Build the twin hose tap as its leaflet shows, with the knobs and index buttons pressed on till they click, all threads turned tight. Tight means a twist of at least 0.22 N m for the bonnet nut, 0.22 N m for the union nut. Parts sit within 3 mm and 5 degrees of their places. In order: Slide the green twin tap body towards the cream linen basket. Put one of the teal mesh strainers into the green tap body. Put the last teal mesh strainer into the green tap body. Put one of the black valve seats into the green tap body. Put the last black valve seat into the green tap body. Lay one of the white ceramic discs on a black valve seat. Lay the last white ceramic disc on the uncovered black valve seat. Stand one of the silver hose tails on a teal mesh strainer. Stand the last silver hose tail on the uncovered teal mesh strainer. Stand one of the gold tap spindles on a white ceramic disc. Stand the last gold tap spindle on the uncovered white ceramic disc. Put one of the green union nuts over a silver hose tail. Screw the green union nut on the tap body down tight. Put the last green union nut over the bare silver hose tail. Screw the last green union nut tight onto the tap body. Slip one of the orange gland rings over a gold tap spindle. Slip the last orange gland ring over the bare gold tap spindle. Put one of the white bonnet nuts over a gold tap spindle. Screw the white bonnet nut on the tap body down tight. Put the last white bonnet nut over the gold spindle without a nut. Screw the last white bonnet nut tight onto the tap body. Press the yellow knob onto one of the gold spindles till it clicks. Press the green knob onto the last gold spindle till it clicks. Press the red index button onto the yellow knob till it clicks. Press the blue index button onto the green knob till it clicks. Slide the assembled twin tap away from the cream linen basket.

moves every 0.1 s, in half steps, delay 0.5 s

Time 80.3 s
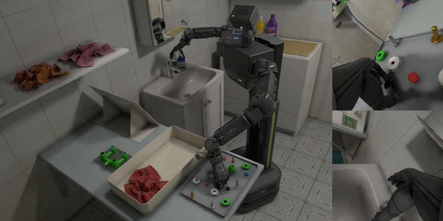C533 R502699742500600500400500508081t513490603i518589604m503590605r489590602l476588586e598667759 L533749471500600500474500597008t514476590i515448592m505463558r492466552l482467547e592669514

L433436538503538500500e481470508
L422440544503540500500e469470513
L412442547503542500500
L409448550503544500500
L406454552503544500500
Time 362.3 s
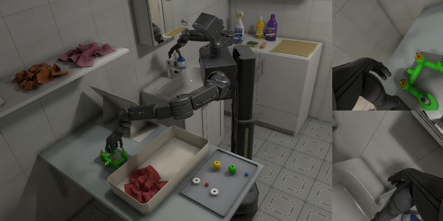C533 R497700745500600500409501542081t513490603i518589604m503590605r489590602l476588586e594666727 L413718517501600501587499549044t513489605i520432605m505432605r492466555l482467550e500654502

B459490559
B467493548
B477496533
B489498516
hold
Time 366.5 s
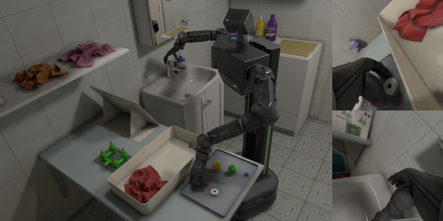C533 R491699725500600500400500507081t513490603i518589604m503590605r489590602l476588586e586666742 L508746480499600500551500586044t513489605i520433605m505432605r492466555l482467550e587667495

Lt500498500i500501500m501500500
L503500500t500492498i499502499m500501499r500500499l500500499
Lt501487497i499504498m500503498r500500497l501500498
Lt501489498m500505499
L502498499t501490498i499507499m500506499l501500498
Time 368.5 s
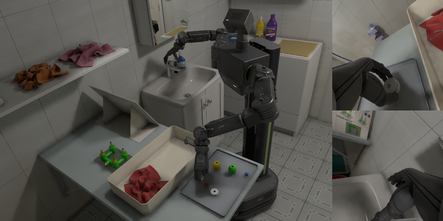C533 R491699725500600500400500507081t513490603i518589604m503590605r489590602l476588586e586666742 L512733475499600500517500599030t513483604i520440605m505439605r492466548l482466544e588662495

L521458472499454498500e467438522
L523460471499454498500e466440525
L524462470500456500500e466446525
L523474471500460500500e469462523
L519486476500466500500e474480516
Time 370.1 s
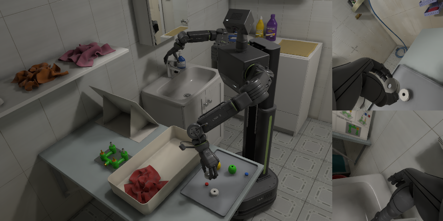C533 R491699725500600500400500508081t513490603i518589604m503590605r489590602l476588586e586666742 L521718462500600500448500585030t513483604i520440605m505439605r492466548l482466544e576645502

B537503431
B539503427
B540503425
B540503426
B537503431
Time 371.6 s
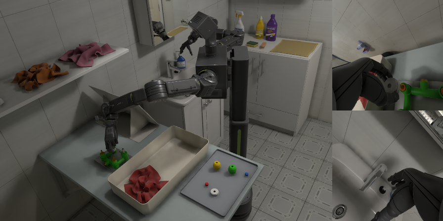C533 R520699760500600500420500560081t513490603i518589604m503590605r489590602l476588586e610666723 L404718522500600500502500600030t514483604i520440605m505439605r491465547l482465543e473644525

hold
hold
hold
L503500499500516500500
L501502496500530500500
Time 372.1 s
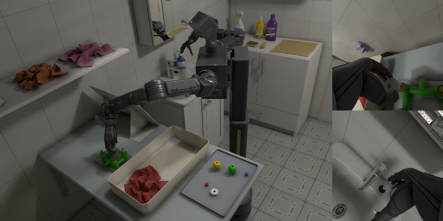C533 R520699760500600500420500560081t513490603i518589604m503590605r489590602l476588586e610666723 L404718522499600500502500600030t514483604i520440605m505439605r491465547l482465543e472645526

L501504496500542500500
L504504495500546500500
L504506495500548500500e532516454
L503504497500548500500t500489498m500505498r500499500e536530447
L503506497502548501500e537544443
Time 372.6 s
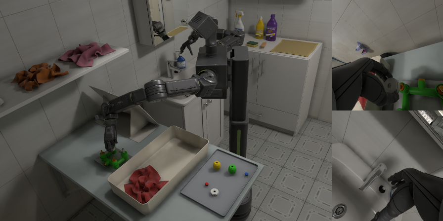C533 R520699760500600500420500560081t513490603i518589604m503590605r489590602l476588586e610666723 L404718522500600500506500600030t514483604i520440605m505439605r491465547l482465543e472645526

L502504494501548503500e541546444
L502504494501548503500e539542452
L502504494499548502500e539542456
L503504497500548500500e538544460
L504504495500548500500
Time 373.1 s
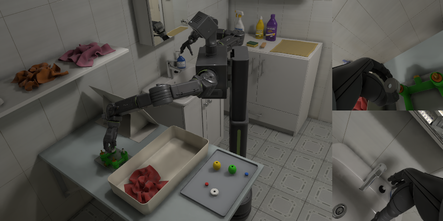C533 R520699760500600500420500560081t513490603i518589604m503590605r489590602l476588586e610666723 L404719522500600500539500592030t514483604i520440605m505439605r491465547l482465543e478646517

L502504494500548500500
L502504494501548503500
L502504494501548503500
L504504495502548501500
L504504495500548500500
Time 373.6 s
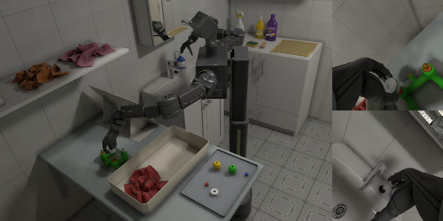C533 R520699760500600500420500560081t513490603i518589604m503590605r489590602l476588586e610666723 L404720521500600500569500573030t514483604i520440605m505439605r491464547l482465543e486655507

L504504495500548500500
L503504497499550502500
L503504497502548501500
L501504496502548501500
L502504494502548501500
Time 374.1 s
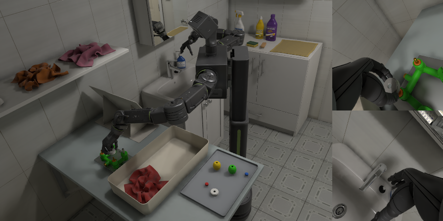C533 R520699760500600500420500560081t513490603i518589604m503590605r489590602l476588586e610666723 L404721520500600500590500544030t514483604i520440605m505439605r491464547l482465543e493659502

L502504494499548502500
L501504496499548502500
L503504497499548502500
L503504497500550500500
L501504496500550500500
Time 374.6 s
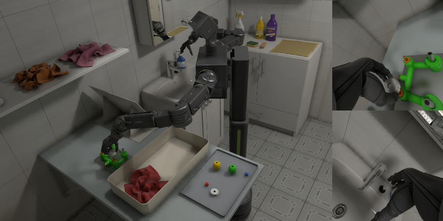C533 R520699760500600500420500560081t513490603i518589604m503590605r489590602l476588586e610666723 L404723519500600501599500510030t514483604i520440605m505439605r491464547l482465543e497661499

L501506496500550500500
L501504496500548500500
L503504497501548503500
L503504497500548500500
L503506497500548500500
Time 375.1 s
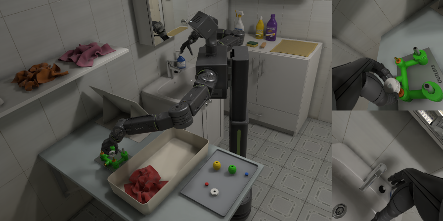C533 R520699760500600500420500560081t513490603i518589604m503590605r489590602l476588586e610666723 L404724518500600500597500475030t514483604i520440605m505439605r491464547l482465543e498663499

L503504499500546500500
L503504499501542503500
L502502501501530503500
hold
Lt499489499
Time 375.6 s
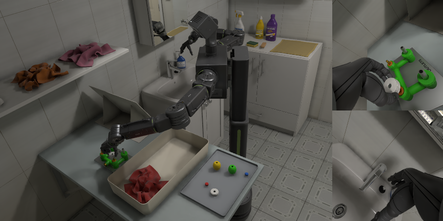C533 R520699760500600500420500560081t513490603i518589604m503590605r489590602l476588586e610666723 L404725517500600500582500443030t514483604i520440605m505439605r491464547l482465543e494665501

hold
hold
hold
L503506499498500499500
L503512499t501489498
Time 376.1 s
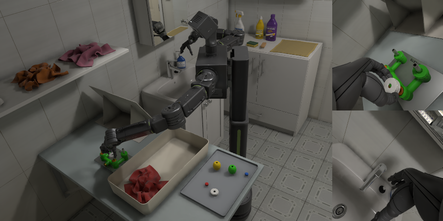C533 R520699760500600500420500560081t513490603i518589604m503590605r489590602l476588586e610666723 L404726517500600501567501426030t514483604i520440605m505439605r491464547l482465543e490666504

L503518499
L502520501
L500522500
L502522501
L502520501t502489498e492500504
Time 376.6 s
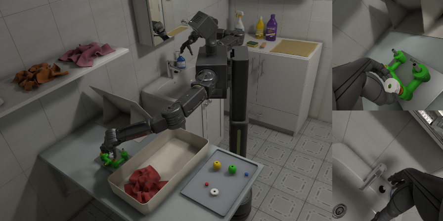C533 R520699760500600500420500560081t513490603i518589604m503590605r489590602l476588586e610666723 L404727517500600501567501425030t512483605i520441605m505439605r491464547l482465543e489667504

L502516501
L503512499
L503508499
hold
L503502499
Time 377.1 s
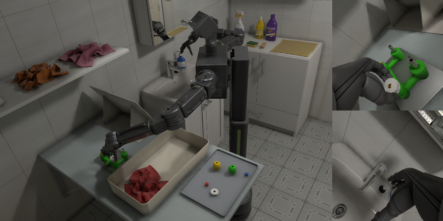C533 R520699760500600500420500560081t513490603i518589604m503590605r489590602l476588586e610666723 L404732517500600500567500425030t512483605i520441605m505439605r491464547l482465543e488668505

hold
hold
L501502498500536500500t501484496i499508498m499507498
L501504498500566500500t501480494i498510497m499509497
L500504500500562500500i498511497
L499504502502538501500t499482495
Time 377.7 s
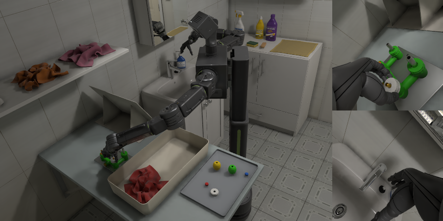C533 R520699760500600500420500560081t513490603i518589604m503590605r489590602l476588586e610666723 L404734517500600500567500425030t514483605i521440606m506439605r491464547l482465543e488668505

L502502501m500509498
hold
hold
hold
L500500500498488499500t499490498i500505499m500504499
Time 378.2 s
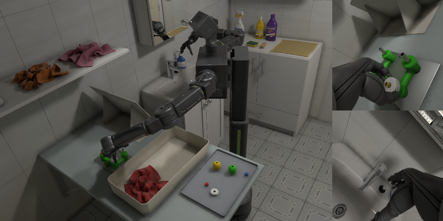C533 R520699760500600500420500560081t513490603i518589604m503590605r489590602l476588586e610666723 L404734517500600500543500410029t515482604i520440605m505440604r491464547l482465543e481671511

L501498498498472499500t501500500i500500501m500501500
L501498498498438499500t500501500i500499500m500499500
Re499500502 L501498496499408502500t500501500i500498500m500498500e575466438
L503498499499390502500t500502500i499498499m500498500
L504496501501388503500t500503500i499498500m500497500
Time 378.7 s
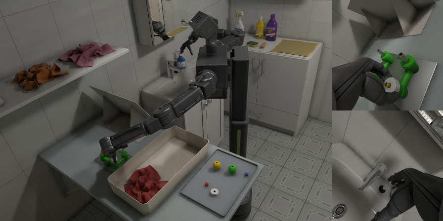C533 R520699760500600500420500560081t513490603i518589604m503590605r489590602l476588586e610666723 L404734517500600501540501408029t514482604i520440605m505440605r491464547l482465543e479672513

L505496504503392503500i499498500m500497500
L503496505503396505500m500498500e530492480
L501496504501396504500
L497496501501388504500
L496494499499378504500m500501500e475504513
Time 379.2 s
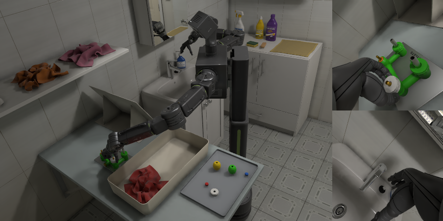C533 R520699760500600500420500560081t513490603i518589604m503590605r489590602l476588586e610666723 L404734516502600498581497442036t514485605i520436605m505437605r491464547l482465543e489667504

L496494499499372504500t500501500r500501501l500500501
L498496499497370503500t499501500m501500500r500502503l501502502
L498496499497370501500i501500500r500501505l500501503e425492558
L501498498497370501500m500499500l501502504
L503500499498370499500t499500500m500499500r500500502l500501505e409478588
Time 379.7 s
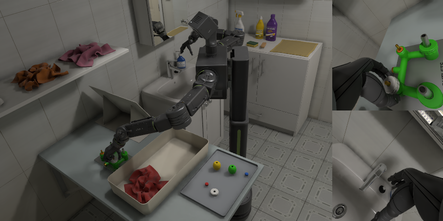C533 R520699760500600500420500560081t513490603i518589604m503590605r489590602l476588586e610667723 L405734517502600501599498516040t514487605i519434605m505434605r491464547l482465543e495664500

L506500502499378497500r500500502e409466599
L504496501496414499500e434462582
L502490501496454499500r500500502
Lr500500502
hold
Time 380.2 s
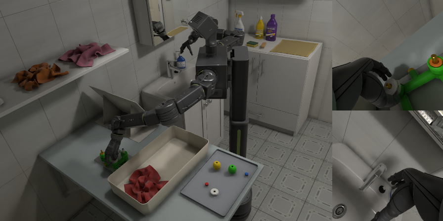C533 R520699760500600500420500560081t513490603i518589604m503590605r489590602l476588586e610667723 L404734517499600501546499589040t513488605i520434605m505434605r491466552l482467547e483664509

hold
Lt500499500i500501500
L500502500500504500500t500495500i500505500m500505500
L502504501500506500500
L502504501500510500500t500495500i500505500m500505500
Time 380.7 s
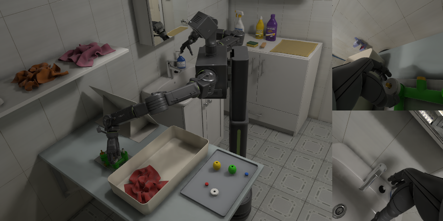C533 R520699760500600500420500560081t513490603i518589604m503590605r489590602l476588586e610667723 L404734517500600500500500600041t513488605i520434605m505434605r491466555l482468550e472659522

L503502499500510500500t500501500i500506500m500505500
L503500499500514500500t500499500i500501500m500501500
L503500499500522500500t500491498i499504499m500503499
L502500501502552501500t500482496i499506498m500505498r500500498l501499498
L502502501503586499500t501478495i499509498m500508498e554506437
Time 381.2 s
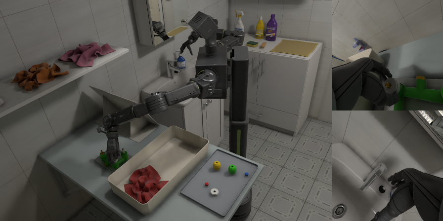C533 R520699760500600500420500560081t513490603i518589604m503590605r489590602l476588586e610667723 L404734517500600500502500600034t513485605i520439605m505438605r491466555l482468550e471659522

L502502501502612501500t500480495m500508497r500500498e577524418
L502500501502622501500i499511497m500509497r500500498l501500498
L503500499501624503500r500500498
L502500501501626503500r500500498l500500498e576528440
Re502490501 L502500501499626502500
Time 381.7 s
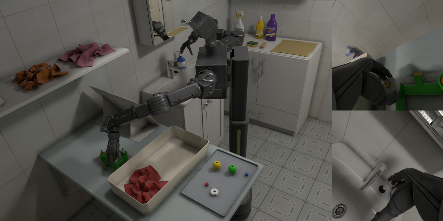C533 R520699760500600500420500560081t513490603i518589604m503590605r489590602l476588586e610667723 L404734517500600500523500597031t513483604i520440605m505440605r491466554l482467549e474659519

L504500499501626503500i498510498r500500498l500500498
L503500499501620503500
L503498499501614503500
L501498496501612503500t503482495m499511497r500499498l500499499
L501498498503614503500
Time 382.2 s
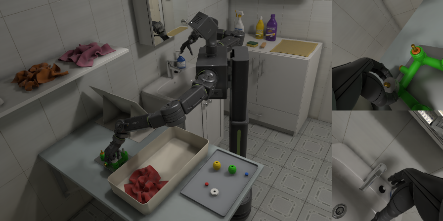C533 R520699760500600500420500560081t513490603i518589604m503590605r489590602l476588586e610667723 L404735517501600500589498545030t512482604i521441605m506439605r492466551l482467546e489663504

L500498500503618503500
L502498501505622504500
L501498503505600504500
L501498503505562504500t498482495i499512497m501509497r500499499l500499499
hold
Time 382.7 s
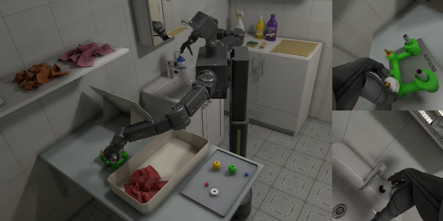C533 R520699760500600500420500560081t513490603i518589604m503590605r489590602l476588586e610666723 L404735517502600499592497462030t513482604i520440605m505439605r492465548l482466544e494666501

hold
hold
L502498501
L502498501498498499500t500486497i499507498m500506498
L502496501498488499500t500496500i500502500m500502500
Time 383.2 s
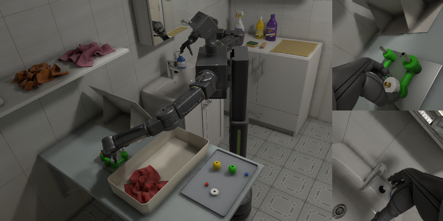C533 R520699760500600500420500560081t513490603i518589604m503590605r489590602l476588586e610666723 L404735517500600500548500412030t514483604i520440605m505440605r492464547l482465543e483672509

L500496500498472499500t500501500i500499500m500499500
L500496500498436499500t500501500i500498500m500499500
L501498498498406499500t501501500i500498500m500498500
L502496501500390500500t501502500i500497500m500497500e562468453
L504496501501388503500t500503500i500497500m500496500
